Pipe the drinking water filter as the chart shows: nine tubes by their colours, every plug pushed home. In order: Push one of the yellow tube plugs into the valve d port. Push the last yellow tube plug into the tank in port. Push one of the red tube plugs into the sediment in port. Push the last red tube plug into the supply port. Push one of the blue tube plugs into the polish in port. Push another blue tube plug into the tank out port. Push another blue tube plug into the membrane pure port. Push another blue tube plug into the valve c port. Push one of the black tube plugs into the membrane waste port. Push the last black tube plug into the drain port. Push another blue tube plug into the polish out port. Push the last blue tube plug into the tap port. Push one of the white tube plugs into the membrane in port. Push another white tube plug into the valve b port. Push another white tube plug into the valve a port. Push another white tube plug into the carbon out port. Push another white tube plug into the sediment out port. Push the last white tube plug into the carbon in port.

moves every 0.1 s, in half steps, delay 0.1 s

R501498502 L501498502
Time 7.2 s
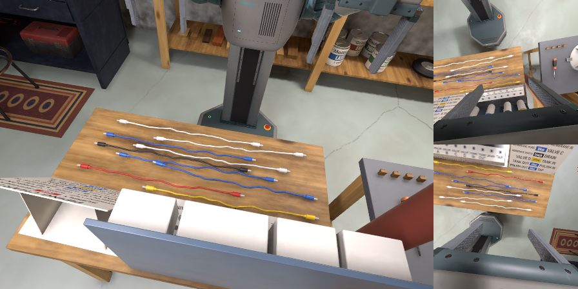C554 R465598422500600500402500519128e406546481 L574586370500600500598500481128e644534417

B504500501
B515499502
R502500499 L502500499 B529498504
B539497505
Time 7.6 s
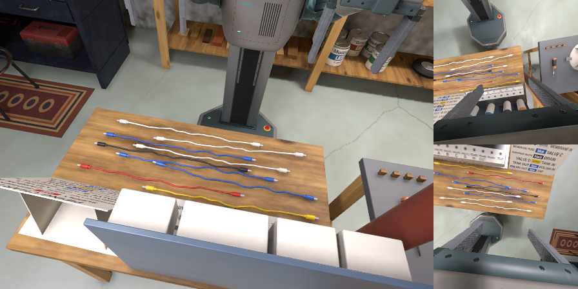C554 R465597419500600500402500519128e406546479 L574585368500600500598500481128e643534415

B542497506
B538498506
B528499504
B513499502
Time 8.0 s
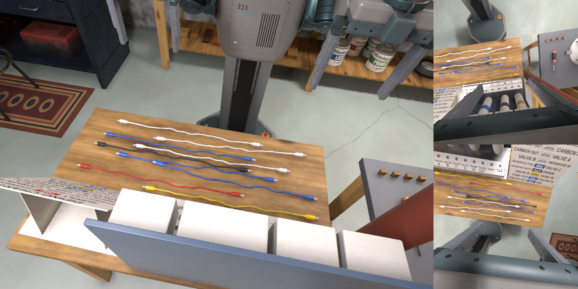C554 R462599399500600501402500517128e403546460 L572587349500600501599500483128e641534400

hold
hold
hold
hold
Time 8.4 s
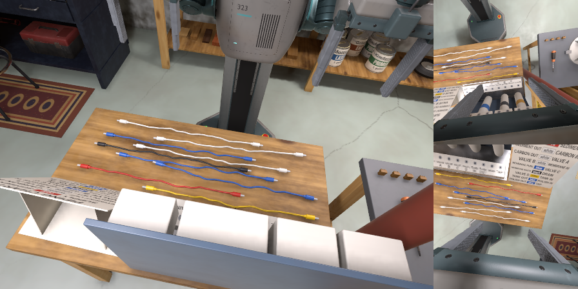C554 R462597400500600500401500517128e402546457 L572585351500600500599500483128e641533398

hold
hold
hold
hold
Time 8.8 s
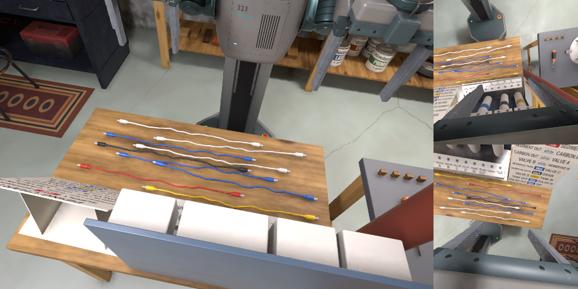C554 R462598398500600501401500517128e402546456 L572586348500600501599500483128e640534397

hold
hold
hold
R501496502 L501496502
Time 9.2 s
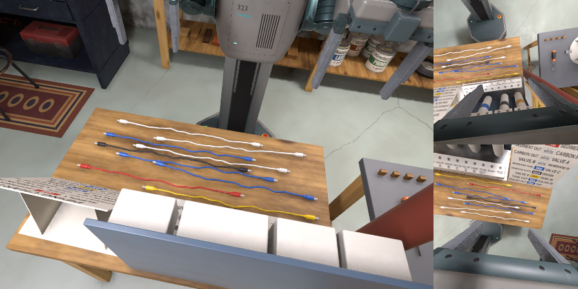C554 R462598399500600500401500517128e402546457 L572585349500600500599500483128e641534397

R501484504e501488497 L501484504e497488497
R501468504e501470497 L501468504e497472497
R503450503e502454495 L501450504e497456497
R503438503e502446495 L503438503e495448498
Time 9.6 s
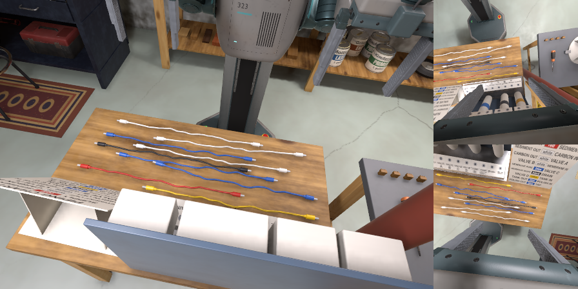C554 R462595399500600500401500517128e402544457 L572582349500600500599500483128e640532398

R503436501e502446495 L503436501e495446498
R501440502e503446497 L503440501e495448498
R501446502e501450496 L501446502e496452495
R501446502e501450497 L501446504e497452497
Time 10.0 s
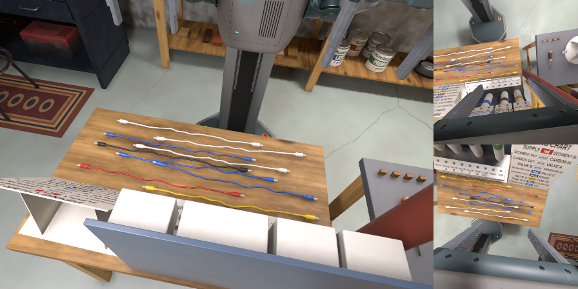C554 R462584399500600500401500517128e402534457 L572572349500600500599500483128e640522398

R501448502e501452496 L501450504e497452497
R501450504e501452496 L501450504e497452497
R501456504e499454496 L501456502e498454494
R501468504e499460496 L503468501e500462494
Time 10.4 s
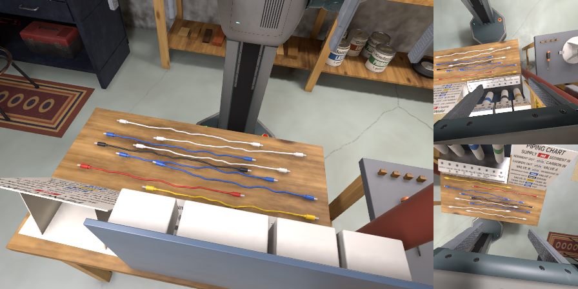C554 R462575399500600500401500517128e402526457 L572563349500600500599500483128e640513398

L503484501
hold
hold
hold
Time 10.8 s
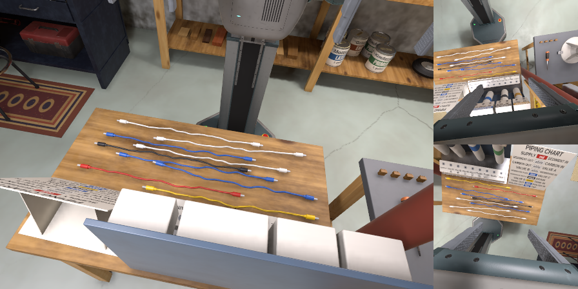C554 R462573399500600500401500517128e402521457 L572560349500600500599500483128e641508397

hold
R497506497496500501460 L489512500488510502460
R493518492495500504460 L478530493476520504460
R487530486491502505460 L469552483460532507460
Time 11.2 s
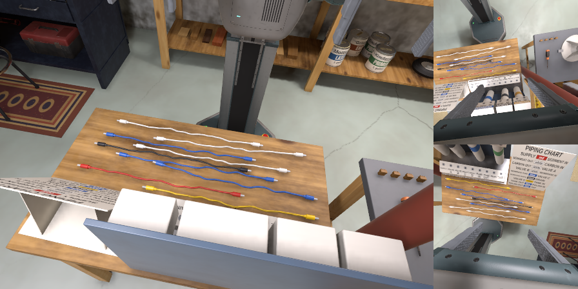C554 R462573398500600499401500517114e402521457 L571561349499600497598500480107e641508398

R484538484489504506460 L467564473452540508460
R483544481487504506460 L470572464444546509460e558534501
R481548477488506508460 L474574456442548510472e561544500
R480554473486506509478 L477574453441550512500e567554498
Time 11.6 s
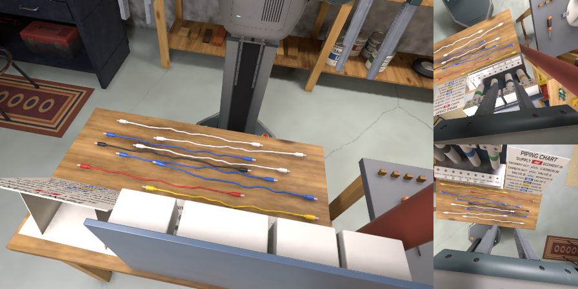C554 R458580395496600493402497519035e400524457 L565573343491595469591495458029e648512398

R479560471484508510500 L476572455443550511500e567568492
R479560469482508510500 L472570461443552512500e565578486
R479562469484508510500 L466568469444552511500e564590482
R481560469484510508500 L457566479445554513500e556600478
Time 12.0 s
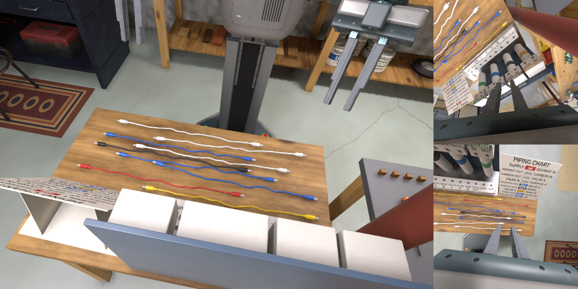C554 R454591390489598485403493524025e398527456 L560586335472578444575482436025e659522397

R483562468484510508500 L449562488448556514500
R485562469484510508500e498518482 L441558500446556515500
R487560469484510508500 L437556507446556515500
R486560467483512506500 L433554515446554515500
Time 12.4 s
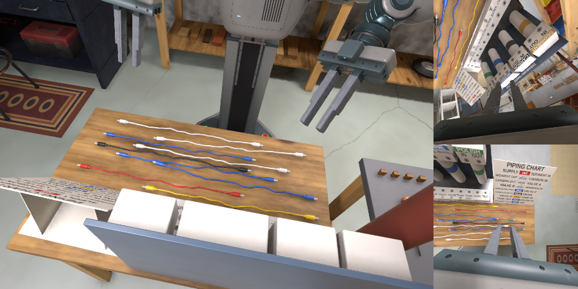C554 R451603384483596477405491531025e397531453 L551597333447556436553464424025e668540393

R486560467485514505500 L435552520443552513500
R486562467485514505500 L441554525441550512500
R488562466487514505500 L446556527439548508500
R491562467486514503500e508522463 L455564528437548503500
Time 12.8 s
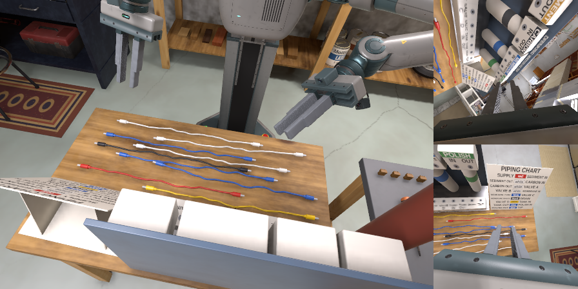C554 R449614377478593470409491539025e397535449 L539607336424530443533441426025e673565389

R491560467486516503500 L462572530437546495500
R491560469486518503500 L468582530438544488500
R491560469486520503500 L473586533439544483500
R493562468488520502500 L477588531443546477500
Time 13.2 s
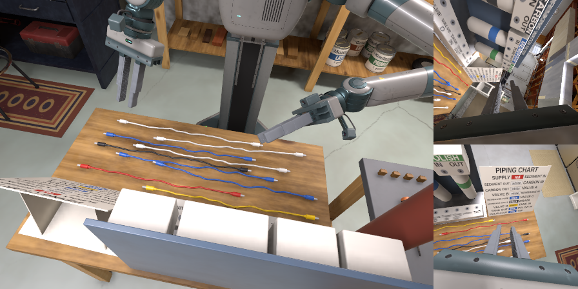C554 R447625371473590465413493549025e398539442 L532619342410515458511416446025e674589389

R495562468488522502500 L481586532446546472500
R498560469488524502500 L487580530449548469500
R498560471488526502500 L491574529451550468500
R501558472489528500500e533532442 L498566526453552468500
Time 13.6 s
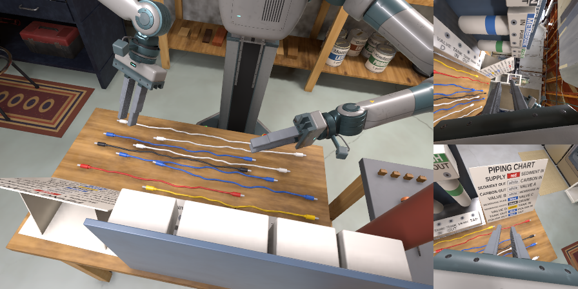C554 R446636365467587464421495561025e401545433 L529634347404519480485404477025e672602391

R503558472489530500500 L505560526455552467500
R507556472489532500500 L513554525457554466500
R508556474489532500500 L521548523459556468500
R509556476490532497500 L528544520461556467500
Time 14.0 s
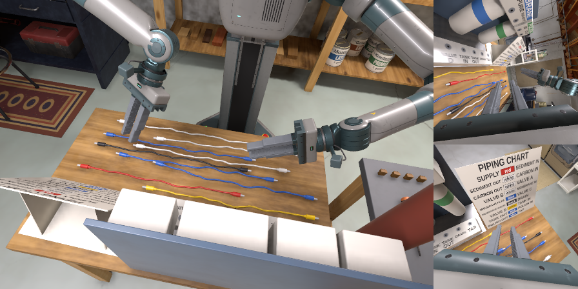C554 R446647360460585465434499575025e407551423 L530645351407536503465407513025e668605388

R509556478492534496500 L535542515461558467500
R510554480492534496500 L543542513461558467500
R511554482494534496500 L552542509460558465500
R511554483496534495500 L561546504462556464500
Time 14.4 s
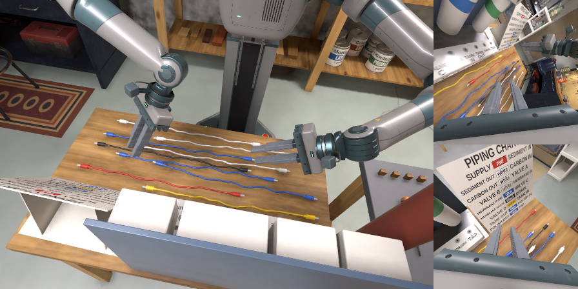C554 R448657355454584471451504587025e413559414 L537653353420556522459422547025e663601383

R514556485497534492500 L568548495463556462500
R512556487499534492500e531540468 L576554486465554459500
R512556487499534490500 L582558480463554456500
R511554490500534489500 L588560472463552454500
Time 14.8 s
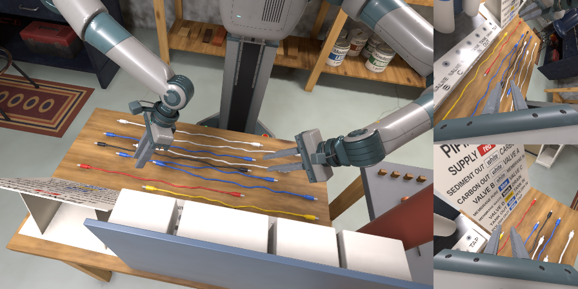C554 R450667352453586480471506595025e419567407 L549662352444577530465445576025e657595378

R512554492502532489500 L591560462463550454500
R512552492504532488500 L594562455464548451500
R513552494504532488500 L594562448465546449500
R513550495504530488500 L594560442468546445500
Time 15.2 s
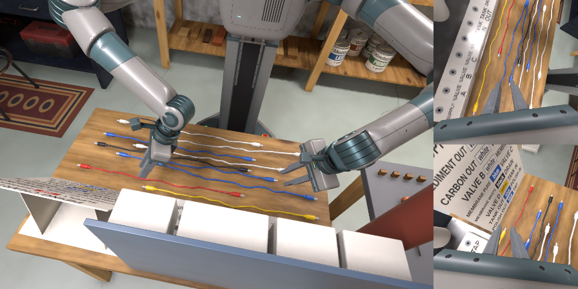C554 R452677350456589491491506599025e423574403 L565674345477594523480472594025e651590374

R511548496504528488500 L591556439470546445500e440480472
R511542496504524488500 L586552436470544445500e430486469
R508536499504522488500 L576548440473542448500
R508530499505518490500 L562540447477536453500
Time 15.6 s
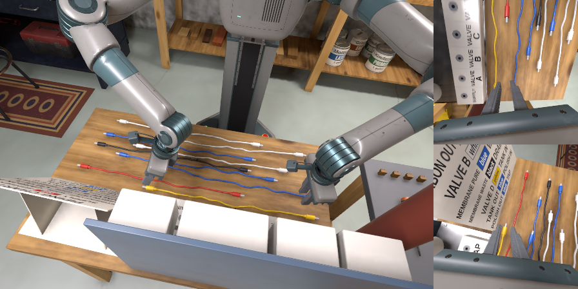C554 R454685349461592501509503600025e426582401 L581684333512599507501493600025e642586370

R506522500503514490500 L544532457482530462500
R504514501502510495500 L525520474490518476500
hold
L504500499499502496500
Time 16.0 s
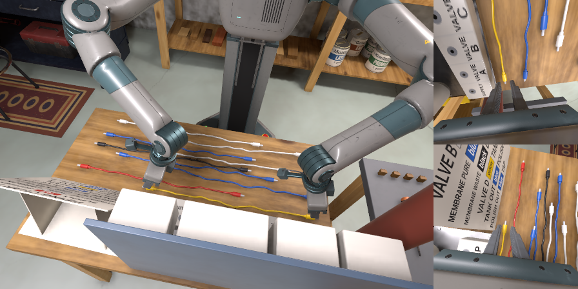C554 R455689349466594506517500598025e427586401 L588689326533594495517500599025e633587367

hold
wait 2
L499500503
hold
R499496503 L498498505
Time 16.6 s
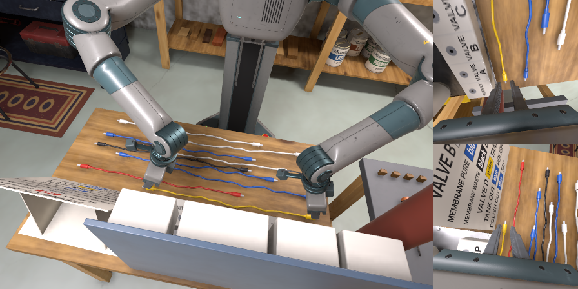C554 R455689349466594506518500598025e427586401 L588689326534594494517500599025e632587367

hold
hold
hold
R498528501499498498500 L502528499
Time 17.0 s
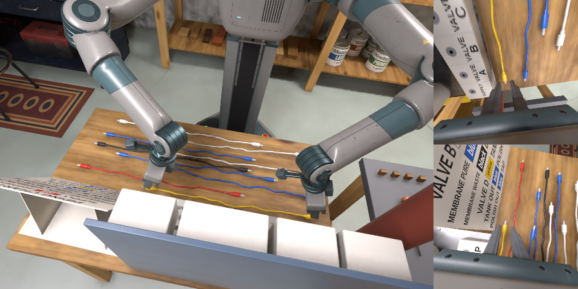C554 R455689349466594506518500598025e427586401 L588689326534594494517500599025e632587367

R496554499499496498500 L502554499498498501500
R496562501 L502562499
R498546501 L500546500
R500526500 L500528500
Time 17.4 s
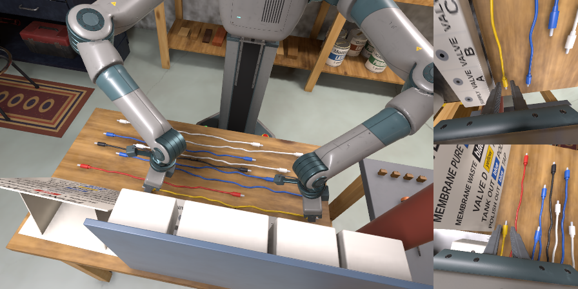C554 R454697349467594506516500599025e428591401 L588697326534594494516500599025e631592367

R501516504498500501500 L501516502
hold
hold
hold
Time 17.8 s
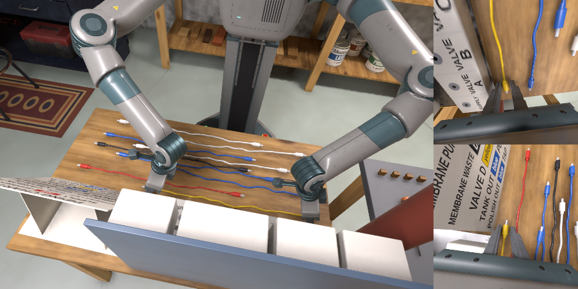C554 R455700349467594505516500599025e429593400 L588701326534594494516501599025e630594367

R500498500500500500474 L501498502500500500475
hold
hold
hold
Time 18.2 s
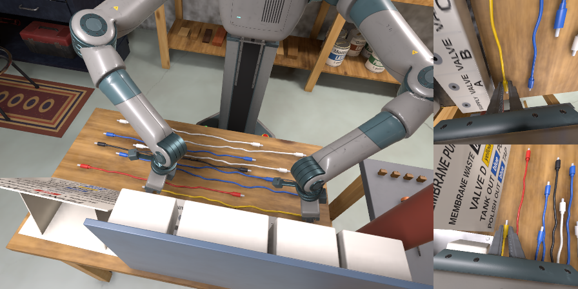C554 R455701348467594505516500599013e429593400 L588701326534594494516501599013e630594367

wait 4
L501496502
hold
hold
hold
R502468506501502496500e492478503 L499466504501496504500
R506438511500506489500 L500436511504494511500
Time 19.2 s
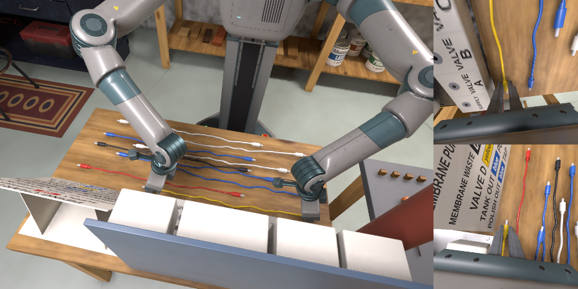C554 R455700349467594505516500599013e429593400 L588700326533594494516500599013e630594367

R514414523502512474500 L497412522510486524500
R523414534505520460500 L498414537516480535500
R527428541506528451500 L495428546519472542500
R532444542508532449500 L494444549520466546500
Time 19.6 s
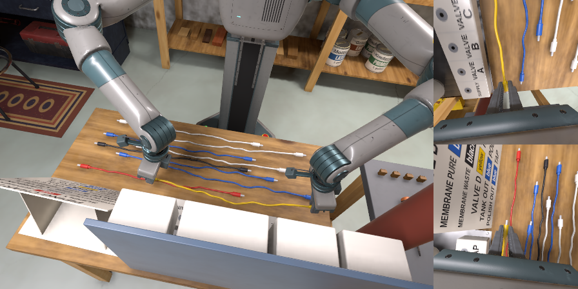C554 R457687352483598508524496597013e421586405 L588687330520598502508496600013e639587369

R535460545508536449500 L491460552522462545500
R538468542508540451500 L490470550522460545500
R541476539509542452500 L485476548521458541500
R545480533510544454500 L479480543520454540500e563518542
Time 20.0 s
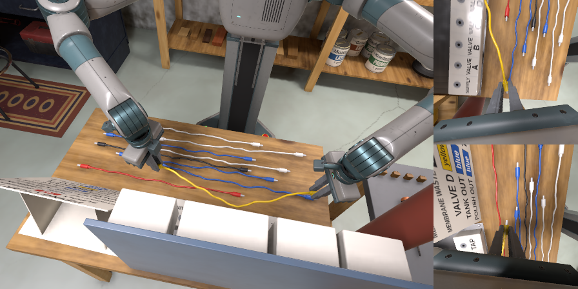C554 R463680359515598512542482589013e408586416 L586680338491598516488483598013e655587376

R547484526508546457500 L473484537519452536500
R548486515510548461500 L469486526518450534500
R549486502510552463500e480528533 L463488515517450530500
R551488489510554467500e487526524 L457488504518448528500
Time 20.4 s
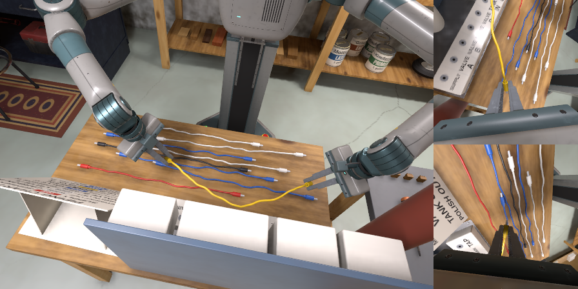C554 R471677363542590509558465573013e401591426 L582677344465591520465467588013e666590383

R553486475509556471500e493520515 L447486493517446524500
R558486465510556473500e499518504 L439486483515444520500
R566484452511556477500e509514490 L425484473514442516500
R574484438510556480500 L413484463513444514500
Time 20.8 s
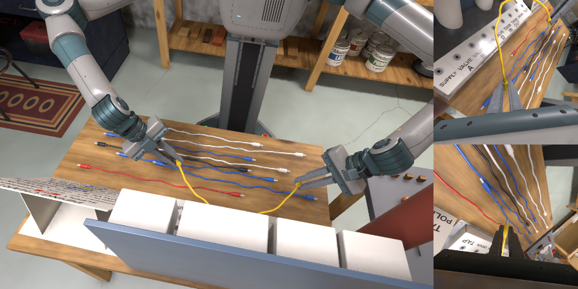C554 R481675358558581498572450548013e399594429 L572675342447584515445453569013e669594386

R581484417504550486500 L398486444506450513500
R583486399493540492500 L390488428495460510500
R574492392474524498500 L396492420474474509500
R562496398455512505500 L409496421455488509500
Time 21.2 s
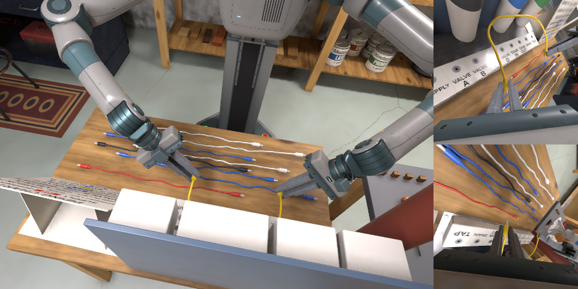C554 R495673343562576482578443526013e404596423 L554673332439579501431447549013e663595382

R546500414444504509500 L428500434444496509500
R541500431442502510500e528494471 L439500447442500510500
R536502445446500508500 L448502461446500510500
R536502458451498506500 L453504470452502508500e486564507
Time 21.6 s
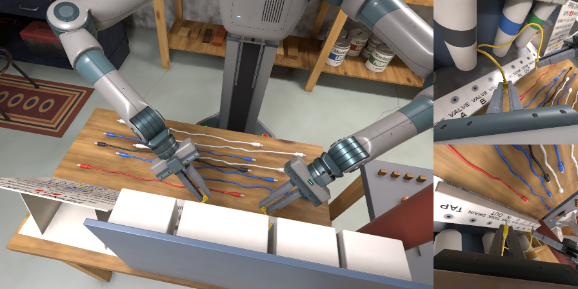C554 R503674328557570457582457539013e410595416 L542674320435572475432460561013e656596377

R532504464456498507500e513594514 L459506474456502507500e488594519
R532506465455500505500 L457508475454502508500e488624534
R531510462449500507500 L457508475448500510500e482640545
R529512462446502508500 L458512477444498511500e474654558
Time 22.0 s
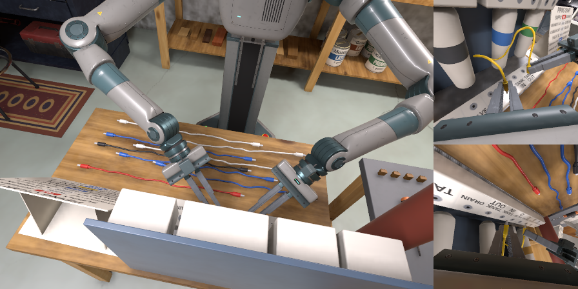C554 R509675321555558440582473550013e413607417 L534675315431560459435474571013e654610380

R524514466444502509500e550668563 L467514478444498511500e469660574
R515516476449502507500e554662570 L477516483450498509500e464650580
R506516485458502506500e553636568 L489516487458498506500e467626575
R499514492470502504500e543596551 L495514493470498504500e470594561
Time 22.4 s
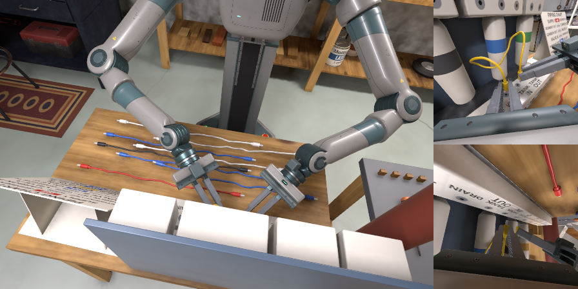C554 R513678315553540425583493555013e420633426 L528678312428540443435493576013e649635391

hold
hold
hold
hold
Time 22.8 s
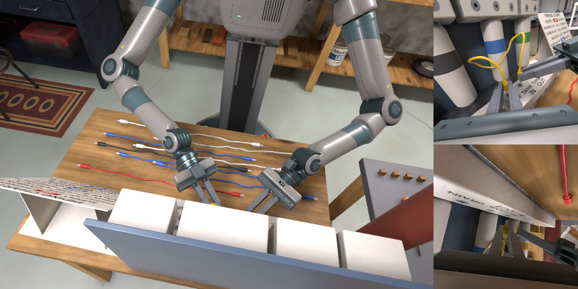C554 R513679314552533421584500555014e425646433 L527679311428533439435500576013e646647399

hold
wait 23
R500506500 L499508503498500501500
R500514500 L499516503
R502518499e517518505 L499518503e488516508
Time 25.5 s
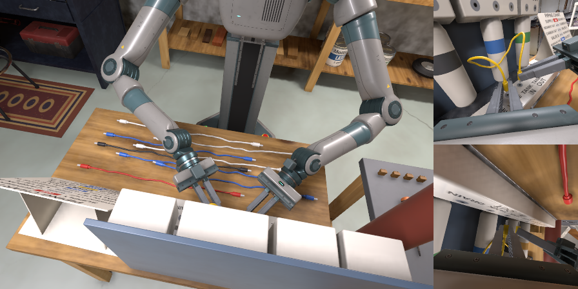C554 R513680314552533421584500555014e425646433 L527680311428533439435500576013e646647399

R500516500 L500514500e488516508
R501512502 L500512500e490514508
R501510502 L501512502e490512508
R501506502 Le493508505
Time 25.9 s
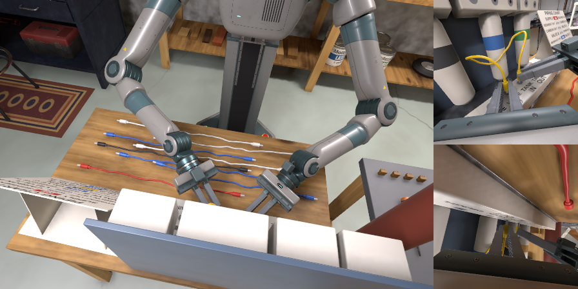C554 R513683314552533421584500555014e427648434 L527683311428533439435500576013e645650401

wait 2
L501506502
hold
R501502502
R499508503e510510503 L501512502
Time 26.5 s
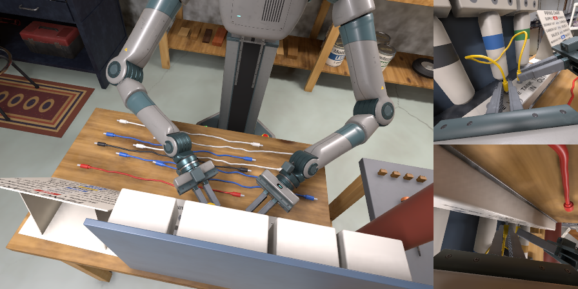C554 R513683314552533421584500555014e428649434 L527683311428532438435500576013e644651402

R499514503503500501500 L501518502503500497500e493504498
R499520503503502503500 L501522502e492506501
R499526503506502504500 L501526502504500494500e490506501
R499528503e509504497 L503532501506500494500e490506501
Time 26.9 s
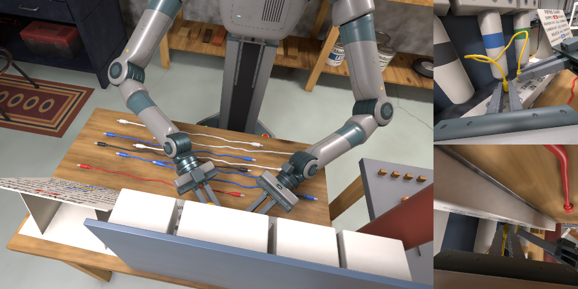C554 R513685314552533421584500555014e429651435 L527684311428532439435500576013e643652403

R499532503508500504500e509504497 L503536501
L503534501506500494500
R499522503
hold
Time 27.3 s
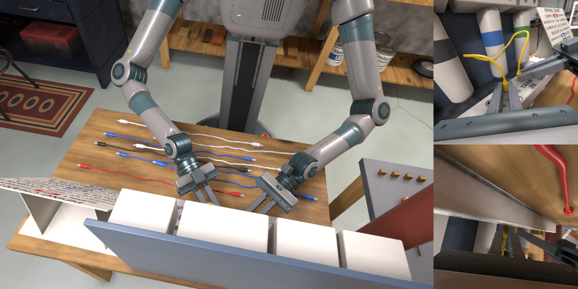C554 R513686313551533421584500554014e431652435 L527686311428532439435500576013e642653403

hold
R499510503503500501500 L501514502503500497500e495506504
R499500503500500500512 L499502503502500499512e495512510
R499498503e502506506 L499498503
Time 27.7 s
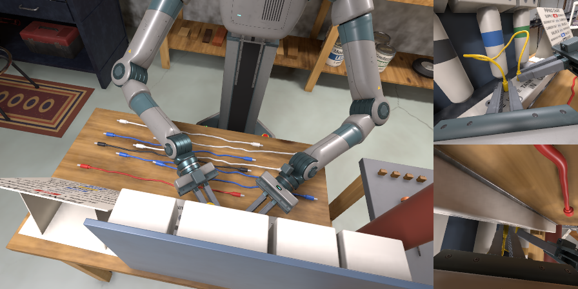C554 R513686314551533421584500554016e431652436 L527686311428533439435500576018e642653404

hold
hold
R500492506 L502492506499500498500
R483486525501498504500e479492512 L517490517500502494500e516494503
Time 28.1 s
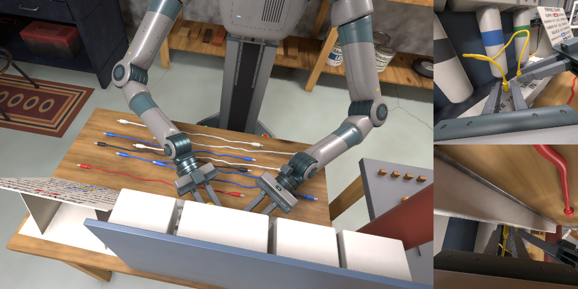C554 R513686313551533421584500554026e431654437 L527686311428533439435500576025e642655405

R460476544506496511500e454482527 L529484530502506487500e534484501
R430468560514490521500e416444521 L534482537508512474500
R405462567522484533500e389396503 L531480536510516461500
R381472565527480541500e377356488 L527482535513520451500
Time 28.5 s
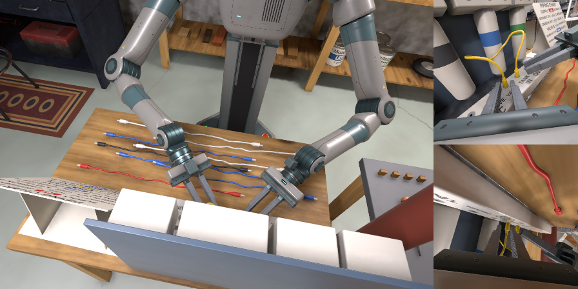C554 R505682321551541424582504557026e424651441 L531683315429541443439505579025e647652405

R367486561530478545500e387346486 L524486538515524446500
R360498559533478546500 L521486541517524445500
R358502562533476546500 L517486543517524445500
R359502564534476548500 L509486545519524445500
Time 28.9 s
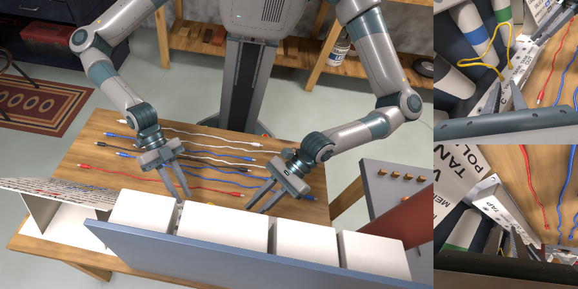C554 R483680331545566439572514568026e404627440 L535681322440566456453515587025e652636393

R357500564534476548500 L502486548518526443500
R357500563534478548500 L491488548516526443500
R356498561534478548500 L487492547516524443500
R356498561532478550500 L486496545516524443500
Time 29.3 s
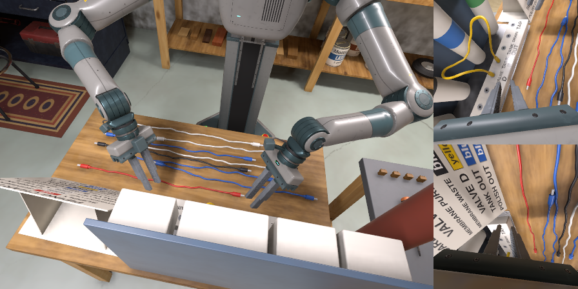C554 R458681342530586460557517580026e395611442 L535679329460587470472519594025e644623381

R355498559532478550500e489444491 L486496545516524443500
R356500561532478550500 L486500545516524443500
R353500559534478550500 L482502545517522445500e370446454
R353504559534478550500 L480508541515522446500e362450463
